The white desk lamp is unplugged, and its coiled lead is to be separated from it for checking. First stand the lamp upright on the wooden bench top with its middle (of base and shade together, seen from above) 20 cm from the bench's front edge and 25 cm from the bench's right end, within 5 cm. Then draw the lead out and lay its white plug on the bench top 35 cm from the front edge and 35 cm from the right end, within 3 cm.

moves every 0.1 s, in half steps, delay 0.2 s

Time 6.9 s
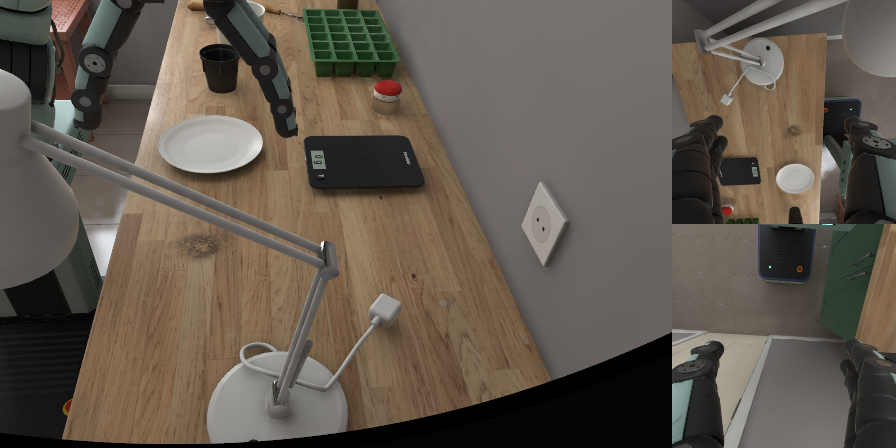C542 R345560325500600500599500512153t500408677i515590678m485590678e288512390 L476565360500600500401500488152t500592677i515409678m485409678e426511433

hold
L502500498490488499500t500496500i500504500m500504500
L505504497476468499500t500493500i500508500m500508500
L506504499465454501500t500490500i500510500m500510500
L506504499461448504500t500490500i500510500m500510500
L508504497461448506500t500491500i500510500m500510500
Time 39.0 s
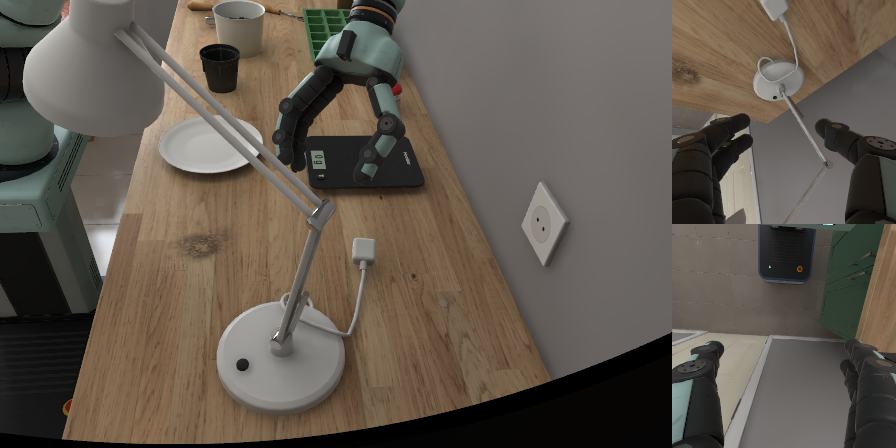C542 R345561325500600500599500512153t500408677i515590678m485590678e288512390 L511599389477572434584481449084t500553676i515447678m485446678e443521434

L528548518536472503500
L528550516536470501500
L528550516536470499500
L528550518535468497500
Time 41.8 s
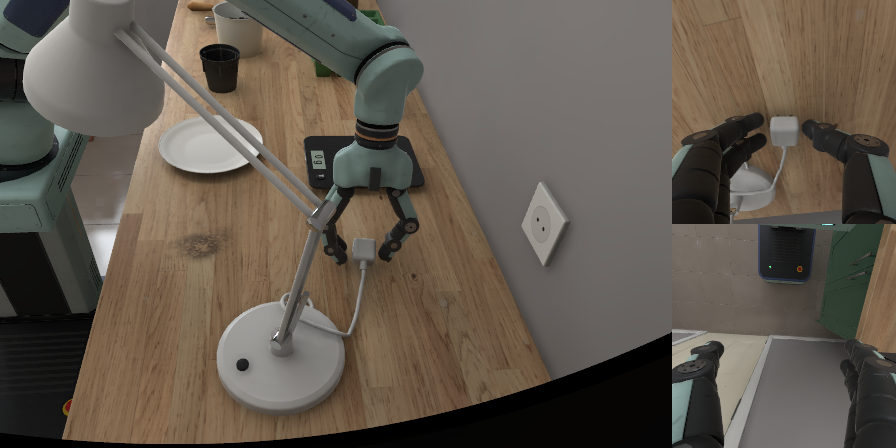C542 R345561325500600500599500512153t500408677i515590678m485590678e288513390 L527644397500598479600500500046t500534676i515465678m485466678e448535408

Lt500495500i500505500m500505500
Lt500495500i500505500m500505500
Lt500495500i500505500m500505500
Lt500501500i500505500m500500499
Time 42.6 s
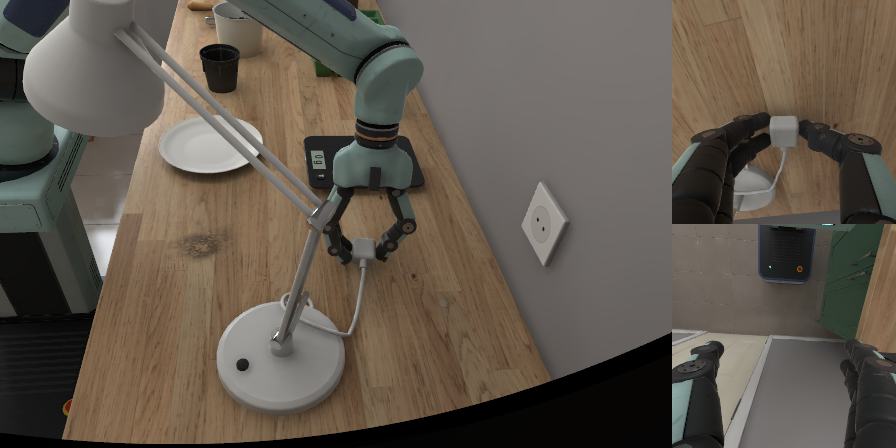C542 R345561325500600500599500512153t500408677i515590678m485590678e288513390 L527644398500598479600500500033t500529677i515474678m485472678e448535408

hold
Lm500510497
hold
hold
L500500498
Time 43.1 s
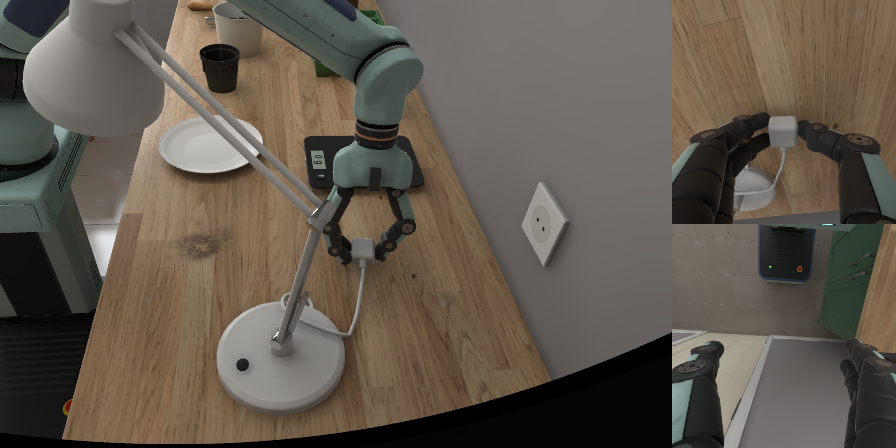C542 R345561325500600500599500512153t500408677i515590678m485590678e288513390 L527644397500598479600500500031t500527676i515473678m485472678e448535408

hold
hold
hold
L493486505500492500500
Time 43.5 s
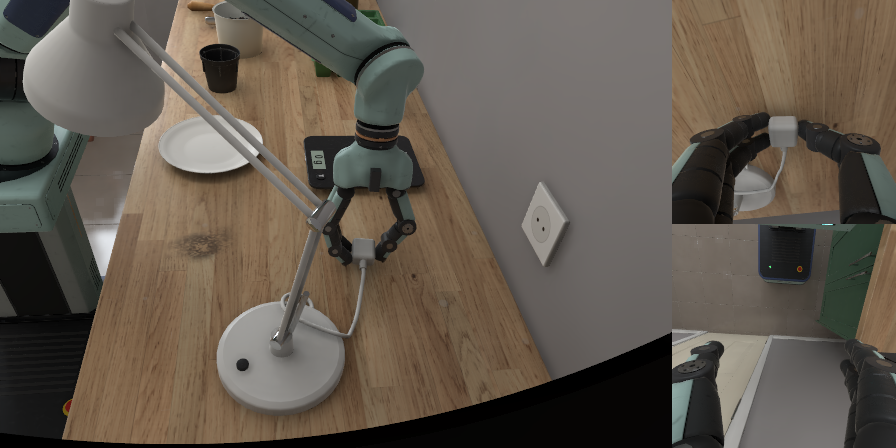C542 R345561325500600500599500512153t500408677i515590678m485590678e288512390 L527644397500598479600500500031t500527676i515474678m485473678e448535408

L486474510500484500500
L473482520500478500500
L462500527500476500500
L471518522502476500500
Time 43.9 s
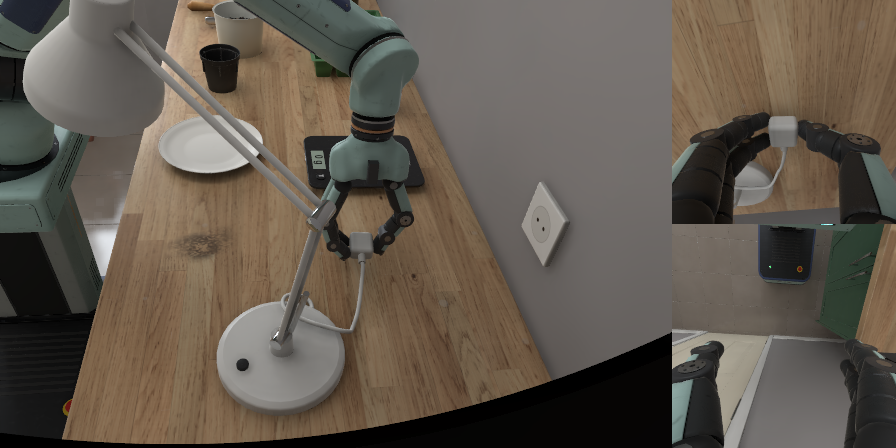C542 R345561325500600500599500512153t500408677i515590678m485590678e288513390 L525641399502598479600500508031t500527676i515474678m485473678e446533408

L484524512502480500500
L493518503
L500506502500496500500
hold
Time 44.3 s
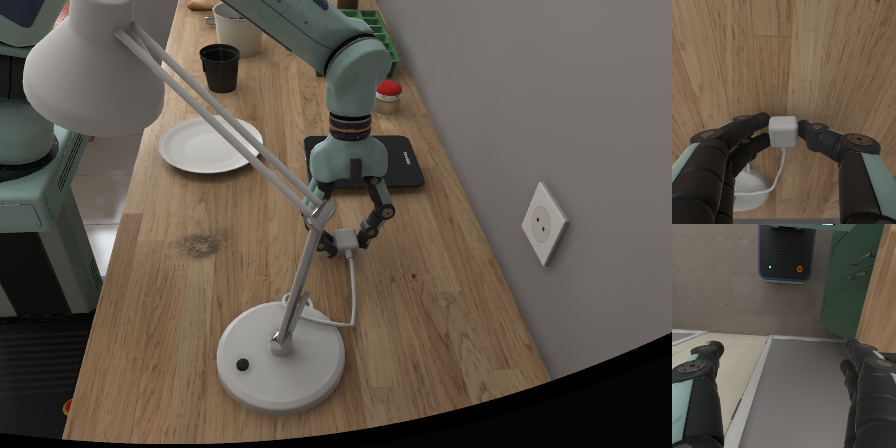C542 R345561325500600500599500512153t500408677i515590678m485590678e288513390 L520645402505598480597500523031t500527676i515474678m485473678e442529408

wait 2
Lt500494498i500504499m500505499
Lt500499500i500501500m500501500
Lt500501500i500499500m500499500
hold
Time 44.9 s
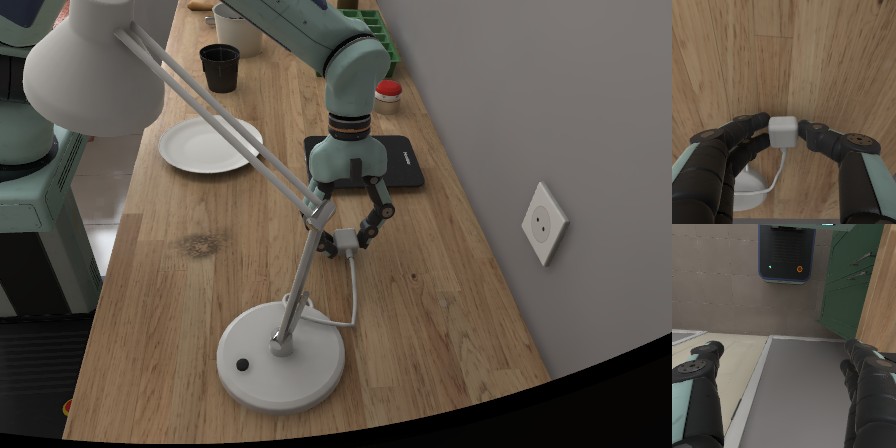C542 R345561325500600500599500512153t500408677i515590678m485590678e288512390 L520645402505598480597500524032t500527676i515473678m485472678e441529408

Lt500501500i500499500m500499500
Lt500501500i500499500m500499500
Lt500505500i500495500m500495500
Lt500510500i500492500m500492500
Lt500512500i500489500m500489500
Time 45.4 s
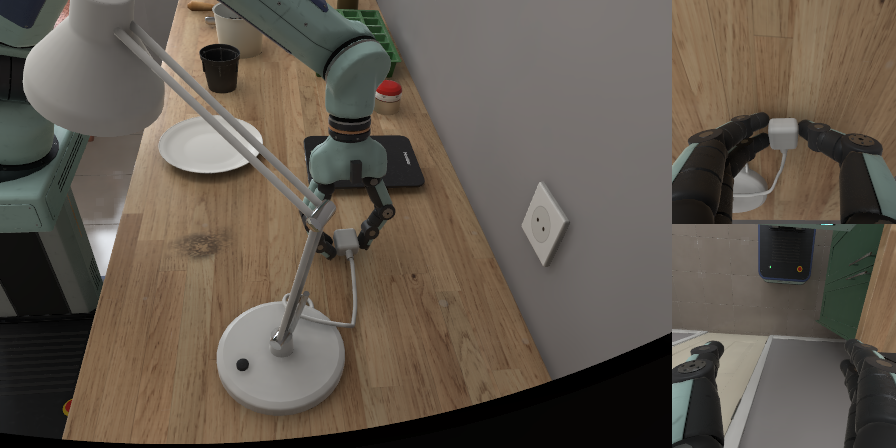C542 R345561325500600500599500512153t500408677i515590678m485590678e288513390 L520645403505598480597500524035t500529676i515472678m485470678e442529408

Lt500512500i500489500m500489500
Lt500511500i500488500m500489500
Lt500509500i500490500m500491500
Li500494500m500495500
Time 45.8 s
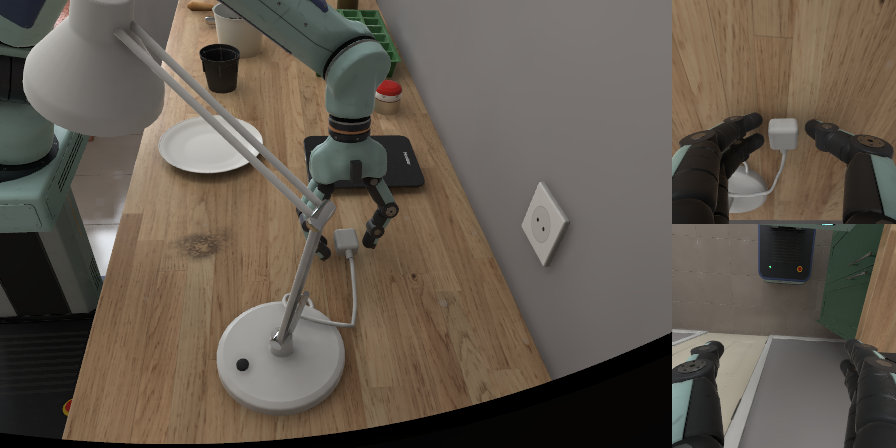C542 R345560325500600500599500512153t500408677i515590678m485590678e288513390 L520645403505598480597500524058t500541677i515461678m485460678e442529408

hold
hold
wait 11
L498488500
L498466502
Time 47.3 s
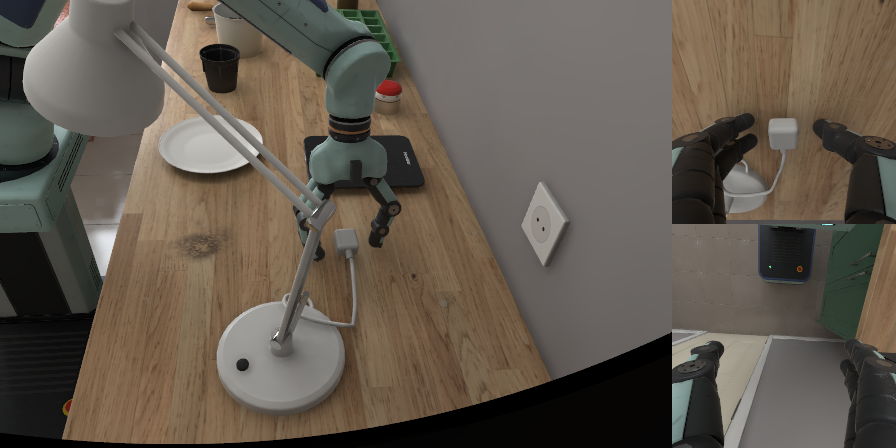C542 R345561325500600500599500512153t500408677i515590678m485590678e288513390 L520645402505598480597500524075t500550676i515452678m485452678e442529408

L495438505
L488416510e465470507
L476414513e454470493
L461432515e449468501
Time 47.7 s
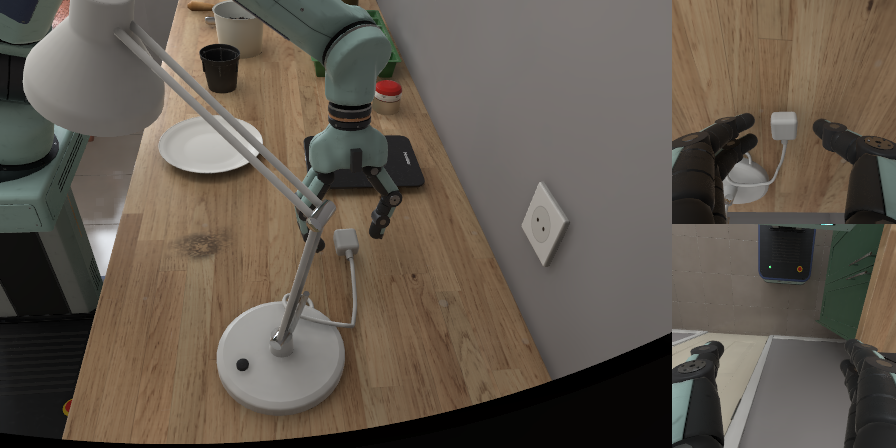C542 R345561325500600500599500512153t500408677i515590678m485590678e288513390 L519639403505598480597499524075t500550676i515452678m485452678e439526410

L451450517e449464515
L446460522e449470507
L440468524e445478488
L436474521e444488472
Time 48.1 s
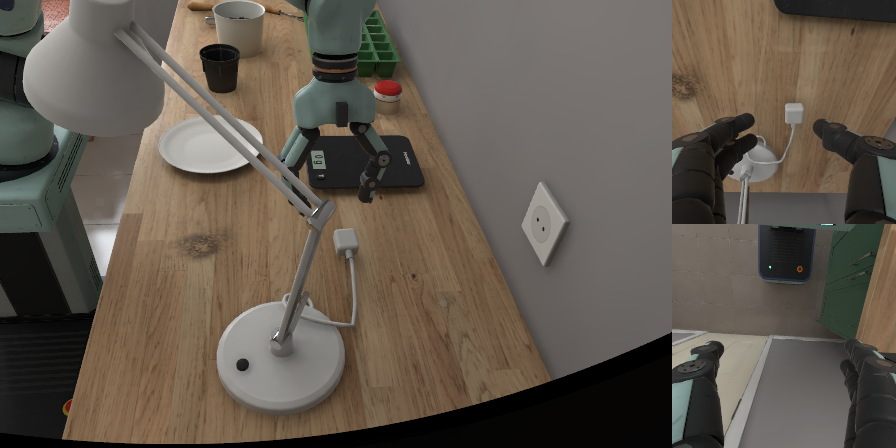C542 R345561325500600500599500512153t500408677i515590678m485590678e288513390 L512624406506598480597499524075t500550676i515452678m485452678e428518412

L432474520e441496459
L430472524e439496463
L438476521
L464486511
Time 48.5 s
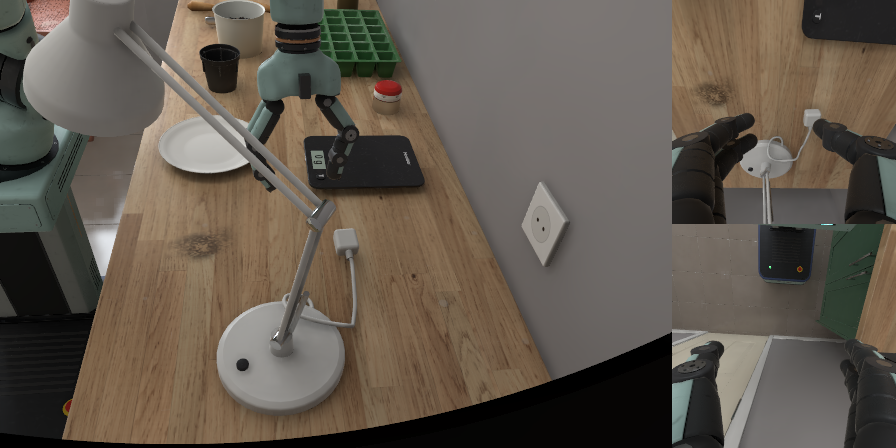C542 R345561325500600500599500512153t500408677i515590678m485590678e288512390 L499617411506598480597499524075t500550676i515452678m485452678e415515407

hold
hold
hold
hold
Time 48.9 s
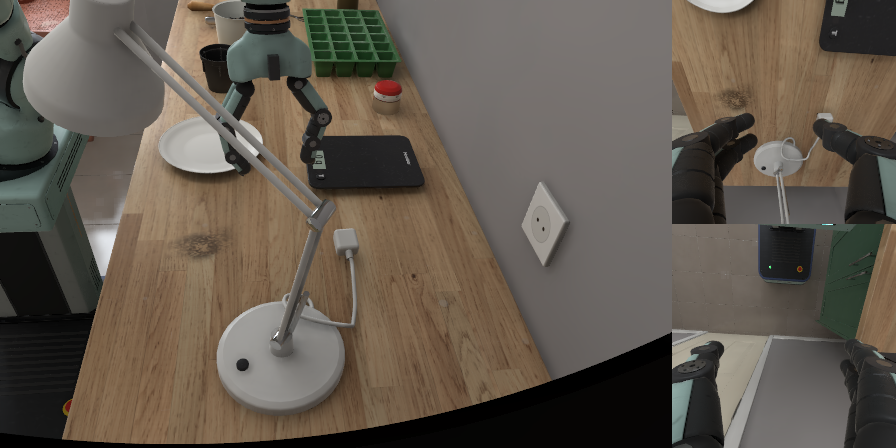C542 R345561325500600500599500512153t500408677i515590678m485590678e288512390 L491614413506598480597499524075t500550676i515452678m485452678e407514404

hold
hold
hold
hold
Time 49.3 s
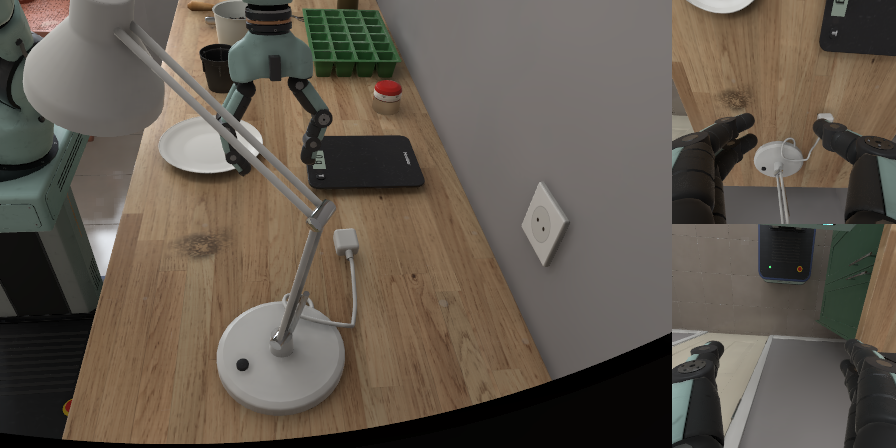C542 R345560325500600500599500512153t500408677i515590678m485590678e288512390 L491614413505598480597500524075t500550676i515452678m485452678e408514404

hold
hold
hold
hold
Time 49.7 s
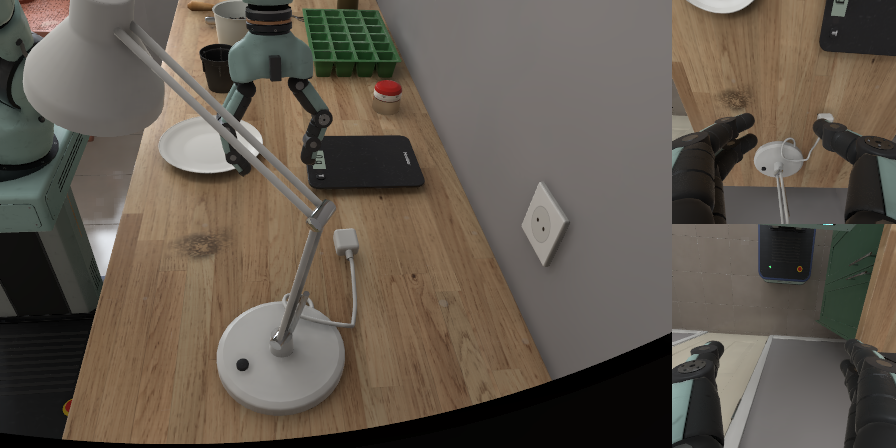C542 R345561325500600500599500512153t500408677i515590678m485590678e288512390 L491614413505598480597500524075t500550676i515452678m485452678e408514404

hold
hold
hold
hold
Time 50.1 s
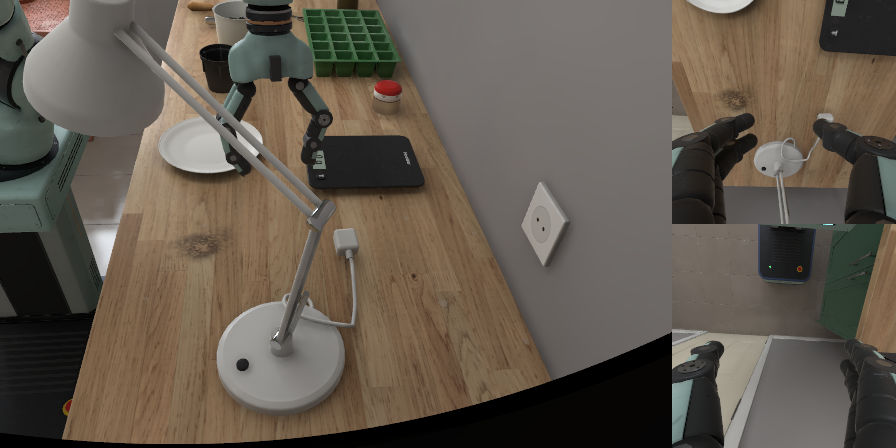C542 R345561325500600500599500512153t500408677i515590678m485590678e288512390 L491614413505598480597500524075t500550676i515452678m485452678e408514404

done
